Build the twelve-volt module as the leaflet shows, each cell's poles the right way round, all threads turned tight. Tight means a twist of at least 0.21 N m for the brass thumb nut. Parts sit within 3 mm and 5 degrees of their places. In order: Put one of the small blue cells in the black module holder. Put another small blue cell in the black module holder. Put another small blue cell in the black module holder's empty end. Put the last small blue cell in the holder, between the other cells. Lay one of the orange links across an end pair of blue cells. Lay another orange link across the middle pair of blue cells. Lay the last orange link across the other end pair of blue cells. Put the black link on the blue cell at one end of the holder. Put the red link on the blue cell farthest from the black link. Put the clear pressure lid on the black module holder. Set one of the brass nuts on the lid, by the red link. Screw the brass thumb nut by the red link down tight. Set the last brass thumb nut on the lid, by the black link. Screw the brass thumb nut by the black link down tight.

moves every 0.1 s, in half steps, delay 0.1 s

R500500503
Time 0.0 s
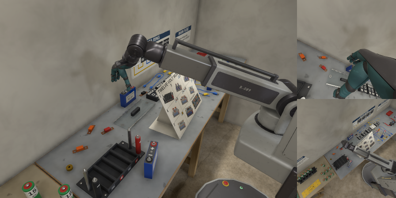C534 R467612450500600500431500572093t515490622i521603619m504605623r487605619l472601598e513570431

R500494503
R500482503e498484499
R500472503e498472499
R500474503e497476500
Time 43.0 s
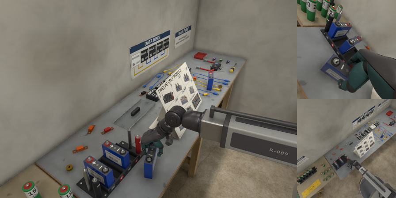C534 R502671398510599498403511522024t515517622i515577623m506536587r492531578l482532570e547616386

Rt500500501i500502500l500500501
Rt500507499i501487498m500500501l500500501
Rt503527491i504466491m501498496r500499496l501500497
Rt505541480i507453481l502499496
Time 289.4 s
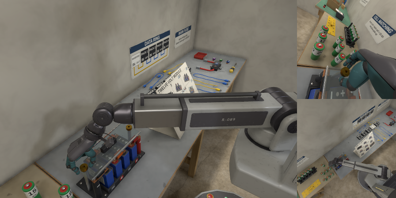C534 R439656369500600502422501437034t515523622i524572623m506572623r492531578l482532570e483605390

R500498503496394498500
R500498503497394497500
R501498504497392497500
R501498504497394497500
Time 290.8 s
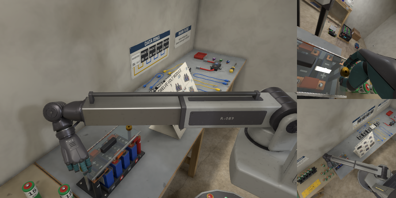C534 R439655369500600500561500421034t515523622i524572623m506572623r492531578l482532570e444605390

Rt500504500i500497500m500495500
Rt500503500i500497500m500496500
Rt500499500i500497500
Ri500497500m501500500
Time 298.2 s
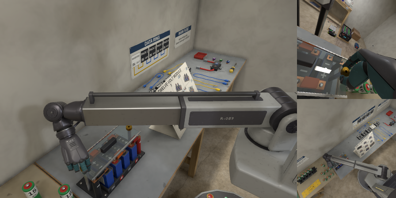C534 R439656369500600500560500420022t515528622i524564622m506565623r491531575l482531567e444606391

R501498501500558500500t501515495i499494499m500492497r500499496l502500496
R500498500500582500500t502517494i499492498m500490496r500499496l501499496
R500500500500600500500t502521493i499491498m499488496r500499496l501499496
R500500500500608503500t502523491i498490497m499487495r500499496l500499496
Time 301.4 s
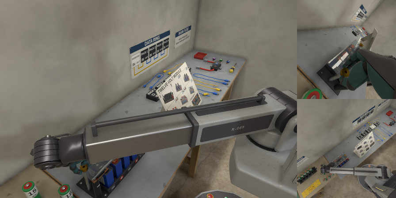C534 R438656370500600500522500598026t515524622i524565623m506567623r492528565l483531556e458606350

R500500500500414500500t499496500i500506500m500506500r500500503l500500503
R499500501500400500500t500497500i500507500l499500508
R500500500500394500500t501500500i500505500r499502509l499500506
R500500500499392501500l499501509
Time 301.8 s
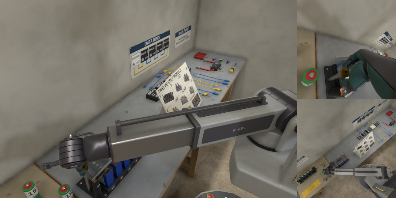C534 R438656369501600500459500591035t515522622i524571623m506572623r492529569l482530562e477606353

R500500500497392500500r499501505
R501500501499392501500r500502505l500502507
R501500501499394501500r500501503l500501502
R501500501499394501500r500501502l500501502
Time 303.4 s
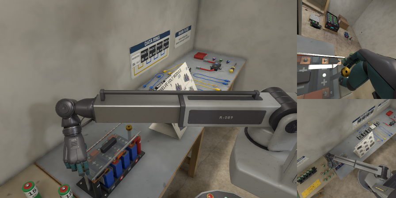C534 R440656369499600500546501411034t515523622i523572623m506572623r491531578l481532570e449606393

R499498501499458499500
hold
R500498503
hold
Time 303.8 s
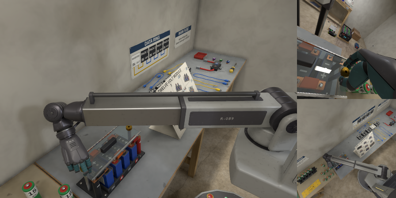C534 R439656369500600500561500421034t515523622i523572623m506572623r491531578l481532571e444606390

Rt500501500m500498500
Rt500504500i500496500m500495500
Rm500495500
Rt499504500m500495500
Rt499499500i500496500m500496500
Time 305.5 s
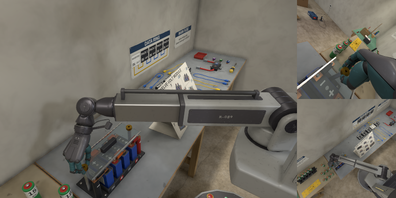C534 R439656369501600500438501422021t514529621i524564622m507565622r492528568l484530559e475606395

R499500501500610503500t504525490i497489497m499487495r500500496l500501499
R499500501501610501500t503522492i498491498m499488496l500501499
R497500503501612501500t503520493i498492498m499489496r500500497l500501499
R497500503501610501500t503518494r500500497
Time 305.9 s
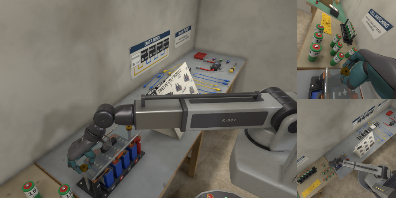C534 R439656369502600500401502484021t515529621i524565623m506565623r492528566l483531557e489606381

R497498503503610503500t503517494i498493498m500490496
R498498504503610503500t502516495m500491497
R498498504501610501500r500501498
R497498506503612500500t502520493i499491498m500490496
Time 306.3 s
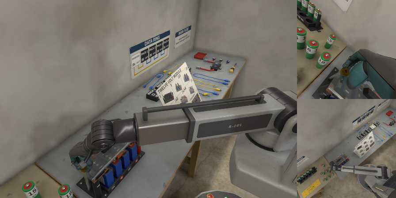C534 R439656369500600499422501562022t516528622i523565622m506565623r492528564l483531557e487606362

R497498506503610500500t502522492i499490498m500489496
R498498504503610500500
R500498506501612499500
R500498506501608499500t503521493i498492498m499490496
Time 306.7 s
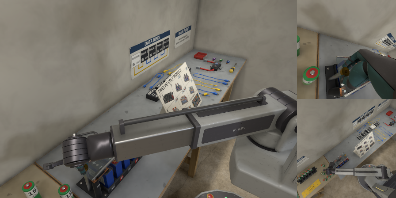C534 R439656369499600499494501600021t515528622i524564623m507565623r492529564l483531557e468606351

R500496506501594499500t503520493i498493498m499491496
R500496506501574499500t503519494m499491497
R500496506500542497500t502518494i499494498m500492497
R498496504500514497500
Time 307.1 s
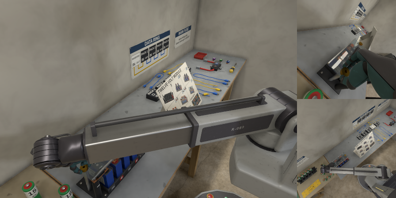C534 R439656370500600500546500589022t515528622i523564622m505565623r492529564l483531557e454606351

hold
Rt503519494i499493499m500491497
Rt502515495i499494499m500493497
Rt501505499i500498500m500498499r500500499
R501498504500496500500t500499500i500501500m500501500r500500499
R501498504500488500500r499500500
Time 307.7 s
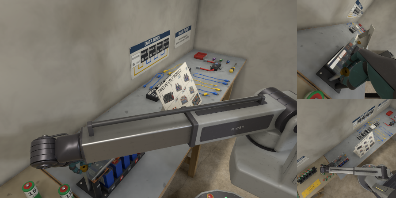C534 R439656370500600500546500589023t514527622i523564623m506565623r493529564l483531557e453606351

R500498503500476500500i500502500m500501500r499500500
R499498501500456500500t500500499m500501500r500500499
R499498501500436500500t500498500i500504500m500503500r500500499
R499498501500414500500t500497500i500503500m500504500
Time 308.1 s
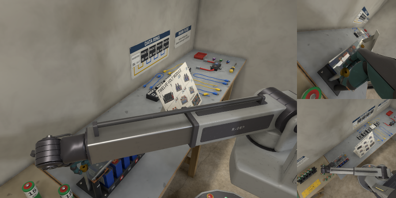C534 R438656370500600500522500598026t515525622i523566623m506566623r492529564l483531557e462606350

R499498501500400500500i500501500
R500500500500394500500i500499500
R500500500499394501500i500499500m500502500r500500503l500500502
R501500501499394501500i500502500r499501505l500500504
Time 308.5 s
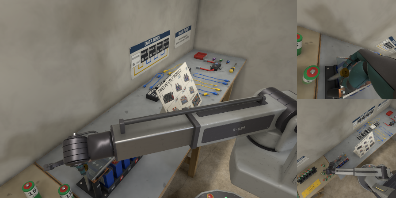C534 R438656369501600500450500586032t515522622i523568623m506570623r492529564l483531557e481606357

R501500501499392501500t500501500i500503500r499501506l500500509
R503500500499392501500i500503500l500500506
R501498501499394501500i500502500m501501500r500500506l500501508
R500498503497394500500r500500505l500501506
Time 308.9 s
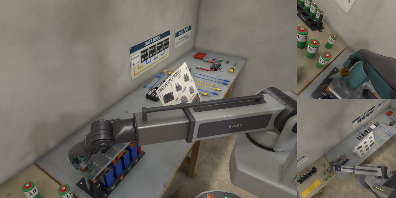C534 R439656369501600501403501522033t515523622i523571623m506572623r492530572l482531564e491606373

R500500503497394500500i500501500l500501506
R500498503496394501500r500501502
R503498503494394500500r500501501
R503498503496394498500r500501501
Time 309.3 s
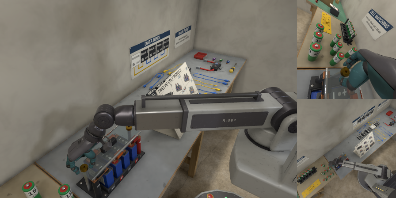C534 R439656369500600501416501446034t515523622i523572623m507572623r492530577l482532569e483606390

R500498503497392500500
R500498503497392500500
R500498506497392497500
R500498506499394496500
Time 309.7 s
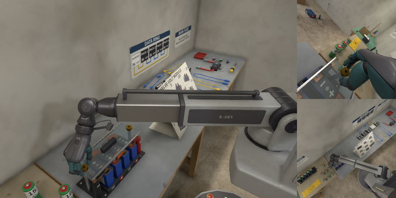C534 R439656369499600501482501402034t515523622i523572623m507572623r492531578l482532570e463606397

R500498503497398497500
R500500503497410497500
R500500506500428497500
R500498503500458497500
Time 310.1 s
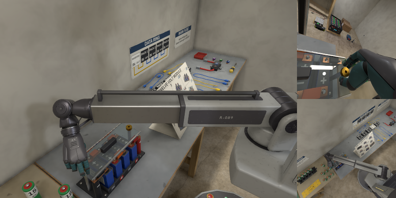C534 R439656370499600500556500417034t515523622i523572623m507572623r492531578l482532570e446606392

hold
hold
hold
Rt500504500i500499500m500496500
Rt500505500i500497500m500495500
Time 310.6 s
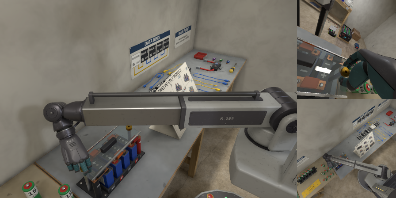C534 R439656369500600500561500421034t515523622i523572623m507572623r492531578l482532570e444606391

Rt500505500m500494500
Rt500504500i500497500m500495500
Rt500499500i500497500
Rm500499500
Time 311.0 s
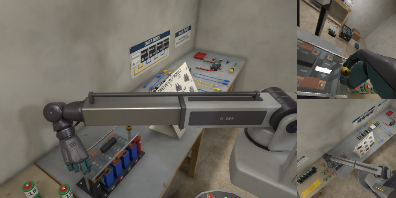C534 R439656369500600500561500421026t515526622i523567623m507566623r492531578l482532570e444606391

Ri500497500
Rt501508498i500499500m499495498
Rt502523492i499492498m499488495r500499497l501500498
Rt504534485i498486496m499482492r500499496l501499496
R500500503500516500500m499482492r500499496l502499496
R501500501500542500500t503529488i499489497r500499496l502499496
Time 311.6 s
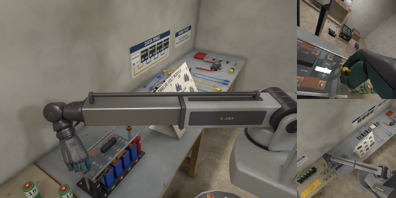C534 R439656369500600500560500420020t516529621i523564622m506565623r492530575l482531567e445606391

R500500500501570501500t501521492i499493498m499486494r500499496l502500496
R500500500501594501500t501517494i499496499m500488496r500499496l501499496
R500500500499606501500m500489496r500499496l501499496
R499500499499610501500i499495499r500499496l500499496
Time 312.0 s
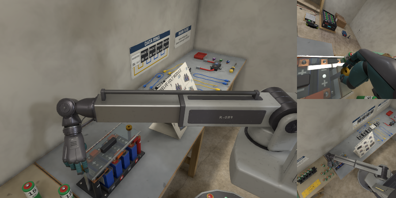C534 R439656369501600501506501400020t516529622i523564622m506565623r492529572l484530562e461606397

R497500500501610501500
R497500500501610501500t500517494r500499496
R497500500500608503500t499517494i500495499m500489496r500499496l500501499
R497500503501610504500i500496499r500500496
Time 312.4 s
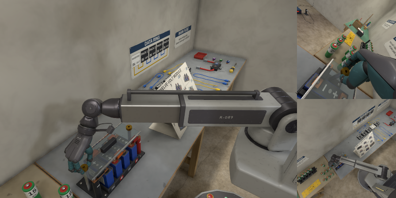C534 R439656369502600500429501429020t516529622i523564622m506565623r492528568l483530559e482606391

R497500503503608503500m500490496l500501499
R497500503501608501500
R496500504501610501500
R497500506503610500500m500489496r500501498
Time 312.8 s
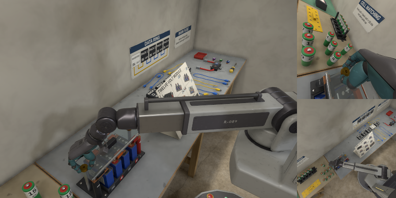C534 R439656369501600499400501504021t515529622i524564622m506565623r492528565l483531557e491606374

R497500506503610500500
R497498506503610500500
R498498507503610497500
R498498507503610497500
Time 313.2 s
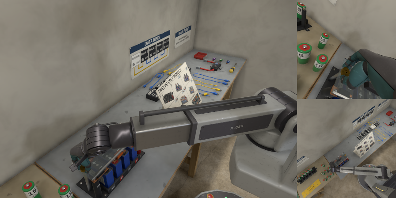C534 R438656369500600498444501583021t514528622i524563622m507565623r492529564l483531557e481606356

R498498507503612497500
R501498507501612499500
R503498506501600499500
R503498506502586496500
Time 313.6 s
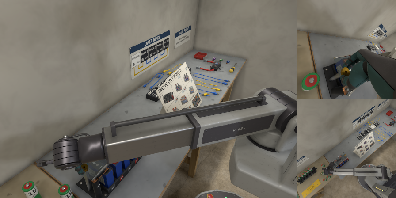C534 R438656369498600500522501598021t514528622i524563622m507565623r492529564l483531557e461606350

R501498504500560494500t503518494r499500498
R501498504499528496500
hold
hold
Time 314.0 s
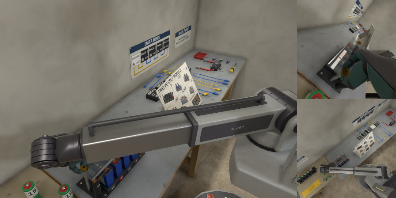C534 R438656370499600500547501588021t514528622i524563622m507565623r492529564l483531557e453606351

R501496504500498497500t502513496i499498499m499492497r500500499
R501496504500494497500t500505499i500499500m500497499
R500496503501488499500t499500500i500501500m500501500r501500500
R500496503500478500500t500499500r499500500
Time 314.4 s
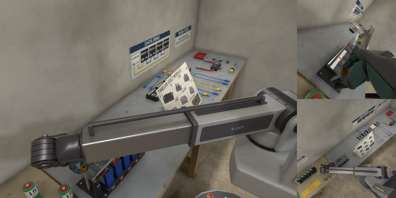C534 R438656370500600500544500590022t514527622i523563622m507565623r492529564l483531557e454606351

R501496501499456499500i500501500m500501500r499500500
R501498501499434499500t500500499i500502500m500501500r499500500
R500498500500418500500t499498499i500504500m500503500
R500498500500408500500t499497499i500504500m500504500r500500499
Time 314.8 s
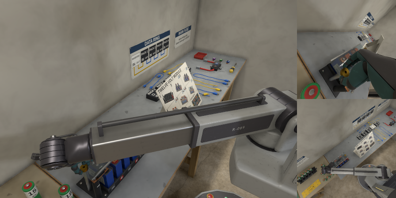C534 R438656370500600499507501600026t515525622i524565622m507567623r492529565l483531557e466605350

R501498501500404500500
R500500503500402500500i500502501m500504500r500500503l500500505
R500500500500404500500t501500501i500502501m500502500r500501506
R500500500500404500500i500502501l500501510
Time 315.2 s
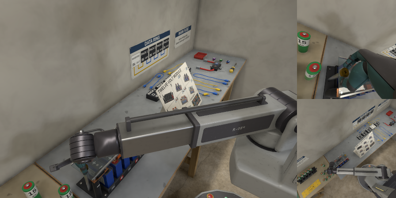C534 R438656369501600500439501579033t514522621i524569623m507572623r492529567l483531559e483605359

R501500501499402501500i500502500l500501506
R501500501499404501500t500501500r500501503
R501500501499418501500i500501500r500501503l500501502
R500502503499434501500i500501500l500501502
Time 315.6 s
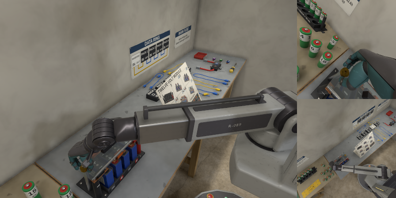C534 R439656369501600500402501520034t515523622i524571623m507572623r492530573l482531565e491606373

R498502504499462501500r499501503l500501502
Rr499501503l500501502
Rl500501502
Rr500500502
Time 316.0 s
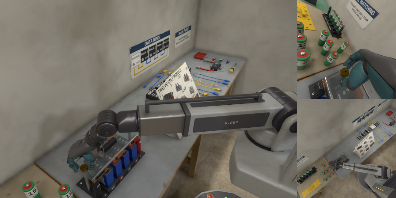C534 R438656369500600500400500497034t515523622i524572623m507572623r491531577l482533568e491606378

Rt500502500i500499500m499497500l500500503
R501500501t500506500i500495500m499494500
Rt500509500i500492500m500493500
Ri500490500m500494500
R500500503t500499500i500495500m500494500
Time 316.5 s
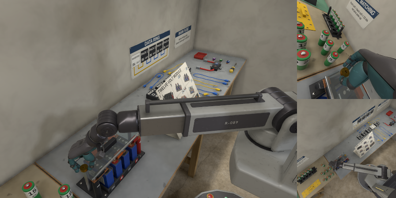C534 R439656369500600500400500497025t515527623i524566623m506567623r491531578l481532570e491606377

Rt500503499i500499500m500497499
Rt502520493i499492498m500490496r500499497l501500499
Rt505535484i497485495m499483491r500499496l502499496
Rt506542477i497480493m499478489r500499496
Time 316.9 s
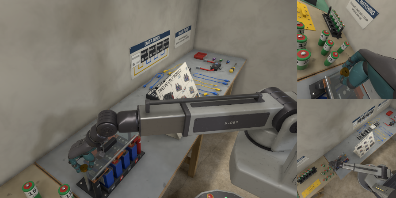C534 R439656369500600500400500497021t515528622i524563623m506565623r491531577l482532569e491606378

Rt506543476i497479492m499477488r500499496l502499496
R500498503500502500500r500499496l502499496
R498498504500516500500r500499496
R496498504500530500500t505535482i495484495m506485493r500499496l501499496
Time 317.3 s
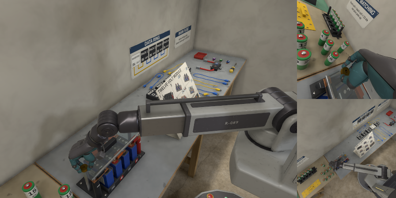C534 R439656369500600500400500502015t515530621i526561622m499561621r492529573l484531563e491606376

R496498504500542500500t504533483i495485495m506486493r500499496l501499496
R496498504500548500500t504532485i495486495m505487494r500499496
R497498503500550500500t503530487i496486496m502486494r500499496l500500498
R496498504500552500500t502528488i496487496m501487494r500499496
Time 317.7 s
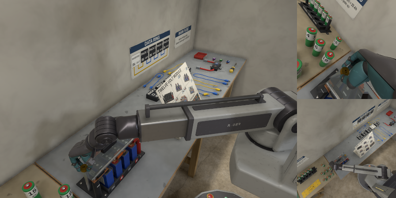C534 R439656369500600500408500540018t515530622i526563623m505564623r492528568l484530559e490606369

R496498504501552501500t502526489i496487496m501487495r500500496l500501499
R496498504501552501500t502526489i496488496m501488495l500501499
R497498506500552500500t503525490i496489497r500500497l500501499
R497498506500552500500r500500497
